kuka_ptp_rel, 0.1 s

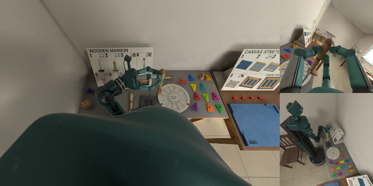R joints -66 10 142 -95 -88 111, 336 43 1112, 38 -91 14, -92 -38 5, 22, tips 0 -24 153, 16 9 151, -14 8 150. Torso joints 566. Base. Head 23 64. Camera 87 25 1440, 41 18 -90, 39 -92 0

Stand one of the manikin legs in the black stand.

PTP_REL {A1 0.09, A2 1.91, A3 0.56, A4 0.47, A5 -0.54, A6 -1.15}
GRIP(7.5)
